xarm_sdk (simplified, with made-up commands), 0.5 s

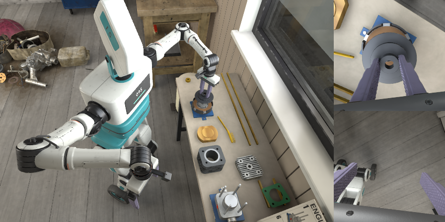R 382 -335 305, 0 0 -100, 0 -100 0, 128. L 351 384 144, 0 1 -100, -96 28 0, 38. Base. Camera 593 -576 1188, -29 55 -79, 88 47 1
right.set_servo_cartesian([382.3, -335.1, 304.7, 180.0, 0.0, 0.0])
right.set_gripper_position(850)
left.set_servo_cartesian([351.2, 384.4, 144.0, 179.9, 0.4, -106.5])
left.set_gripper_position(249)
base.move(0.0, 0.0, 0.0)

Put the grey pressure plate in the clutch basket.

right.set_servo_cartesian([382.2, -335.1, 305.1, 180.0, 0.0, 0.0])
left.set_servo_cartesian([353.4, 374.5, 130.1, 180.1, 0.1, -106.6])
left.set_gripper_position(3)
base.move(0.1, -0.2, 0.0)
